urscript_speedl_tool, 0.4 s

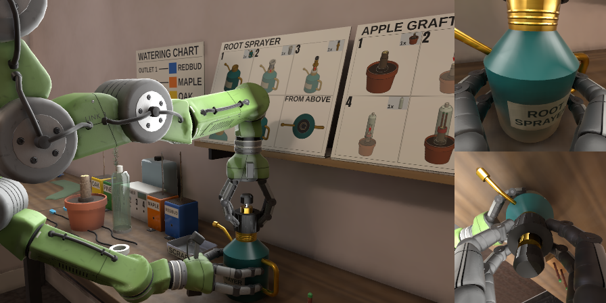R 44 279 851, 0 100 0, 100 0 6, 41, tips 19 -28 146, 18 28 146, -18 28 146, -18 -27 146. L 41 399 852, 91 11 40, 41 0 -91, 94, tips 18 55 147, 18 -55 147, -18 -55 147, -18 55 147. Base. Camera 455, 0 15 99, 100 0 0

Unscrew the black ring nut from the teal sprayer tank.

speedl(in_tool([0.000, 0.000, 0.000, 0.00, 0.00, 0.00]), a=5) # right
rq_move(161) # right
set_thumb([0.001, -0.023, 0.003]) # right
set_index([0.000, 0.030, 0.003]) # right
set_middle([0.000, 0.031, 0.004]) # right
set_ring([0.000, -0.030, 0.003]) # right
speedl(in_tool([0.000, 0.000, 0.000, 0.00, 0.00, 0.00]), a=5) # left
rq_move(95) # left
set_thumb([0.000, 0.000, 0.000]) # left
set_index([0.000, 0.000, 0.000]) # left
set_middle([0.000, 0.000, 0.000]) # left
set_ring([0.000, 0.000, 0.000]) # left
set_base([0.000, 0.000, 0.000])
